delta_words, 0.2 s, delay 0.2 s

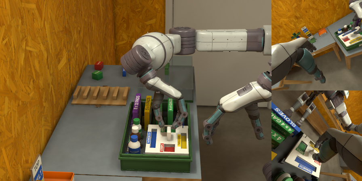R 98 781 1334, -3 94 -33, 99 -1 -11, 27, tips 22 34 153, 30 82 155, 6 82 154. L 257 641 1018, 0 100 0, 100 0 5, 119, tips 21 14 152, 30 -130 154, 6 -130 154. Base. Camera 913, -1 44 90, 100 2 0

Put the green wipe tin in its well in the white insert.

R left 30 up 38 away 65 tipaway 2 cw 20 open 23t500489500i499512500m500511500 L away 1 tipaway 0 B500500500
